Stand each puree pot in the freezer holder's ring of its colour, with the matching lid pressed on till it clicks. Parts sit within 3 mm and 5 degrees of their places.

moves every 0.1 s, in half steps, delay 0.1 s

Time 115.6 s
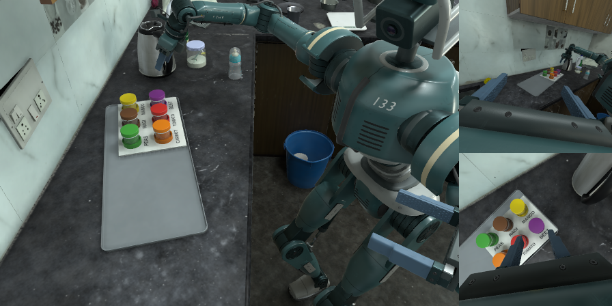C542 R444649528456589515533500595049e531622553 L555603333421507561561517577110e622668318

hold
hold
hold
hold
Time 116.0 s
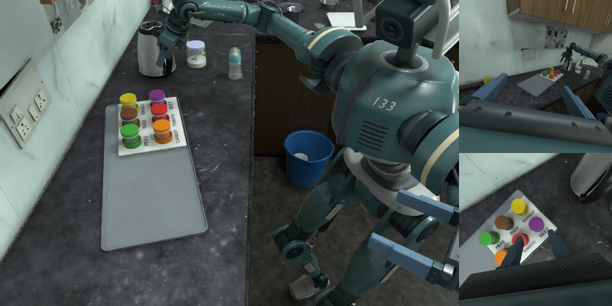C542 R444647528456589515533500594049e531621553 L554603333421507561561517577110e622668318

hold
hold
hold
hold
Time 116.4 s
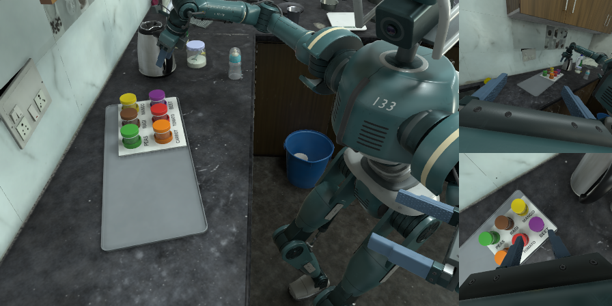C542 R444647528456589515533500594049e531621553 L554603333421507561561517577110e622668318

hold
hold
hold
hold
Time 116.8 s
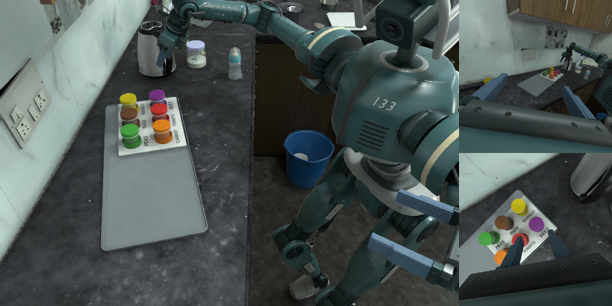C542 R444647528456589515533500594049e531621553 L554603333421507561561517577110e622668318

done
